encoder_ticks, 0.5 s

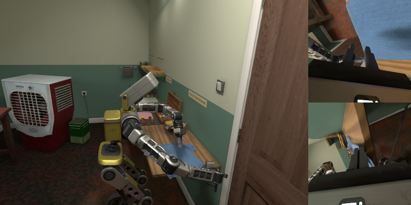R joints 57 45 -69 46 -32 77 -15, 543 -258 771, 15 92 -36, -6 -35 -93, 3. L joints 85 3 -82 90 -94 69 54, 387 -166 888, 1 -49 -87, 54 74 -41, 28. Torso joints 302. Base. Camera -29 -1246 1570, 19 93 -31, 98 -19 3
2696,2565,1262,2566,1684,2924,1880,3,3012,2085,1120,3075,981,2830,2658,28,302,0,0,2048

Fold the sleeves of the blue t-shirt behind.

2696,2565,1263,2566,1684,2925,1880,0,3014,2178,1136,3013,1040,2877,2255,31,302,0,0,2048
